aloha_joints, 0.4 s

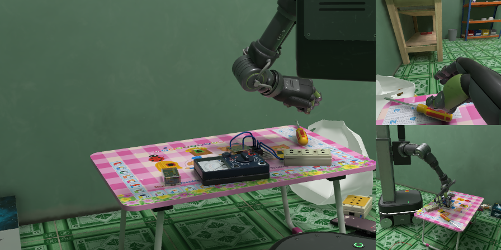R joints 110 61 13 84 66 82 26, 315 -566 406, 18 -71 -68, -93 -34 12, 41, tips 16 21 113, 26 77 114, 7 79 114, -12 46 63, -26 44 58. Torso joints 366. Camera -175 918 766, 47 -85 -26, -88 -47 -5
[1.912, 1.067, 0.232, 1.471, 1.155, 1.431, 0.456, 0.49, 0.016, 0.021, 0.113, 0.026, 0.077, 0.114, 0.007, 0.079, 0.114, -0.012, 0.046, 0.063, -0.026, 0.044, 0.058, 0.366]

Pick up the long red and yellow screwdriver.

[1.634, 0.962, 0.315, 1.329, 1.187, 1.293, 0.523, 0.48, 0.016, 0.020, 0.113, 0.025, 0.079, 0.114, 0.007, 0.079, 0.114, -0.012, 0.047, 0.063, -0.026, 0.044, 0.058, 0.366]
